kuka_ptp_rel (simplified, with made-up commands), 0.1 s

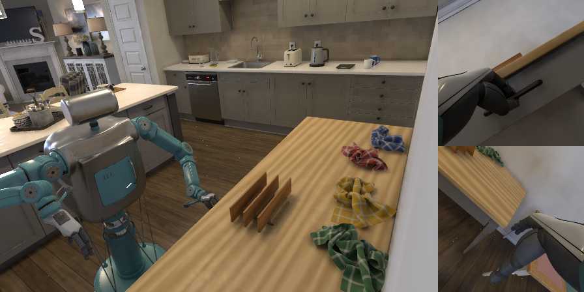R joints 6 95 14 134 -108 67 -130, 442 -350 983, 0 0 -100, 100 0 0, 96, tips 15 -12 123, 21 106 124, 4 106 125. L joints 30 42 -59 89 -89 -40 144, 588 203 771, 81 -28 -52, -54 0 -84, 0, tips 16 -41 123, 21 -52 125, 5 -47 122. Torso joints 233. Base. Camera 1265 -598 1616, -56 71 -43, 81 58 -11

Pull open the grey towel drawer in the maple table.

R: PTP_REL {A1 -0.07, A2 0.10, A3 0.00, A4 -0.03, A5 0.02, A6 -0.11, A7 0.03}
L: PTP_REL {A1 -0.24, A2 0.14, A3 0.02, A4 0.31, A5 0.04, A6 -0.14, A7 -0.15}
